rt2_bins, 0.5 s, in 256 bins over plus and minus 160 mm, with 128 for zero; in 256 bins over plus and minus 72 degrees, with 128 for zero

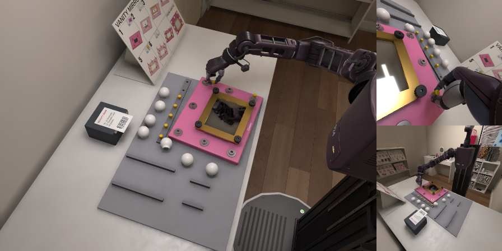R 508 -302 79, 1 -1 -100, 91 42 0, 2, tips 13 29 104, 15 49 105, 6 38 52, -9 34 47, -18 35 43. Base. Camera 374 517 943, 15 -55 -82, -95 -32 4

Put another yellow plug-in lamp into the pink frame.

0 80 115 129 128 128 128 253 128 128 128 128 128 128 128 128 128 128 128 128 128 128 128 128 128 128
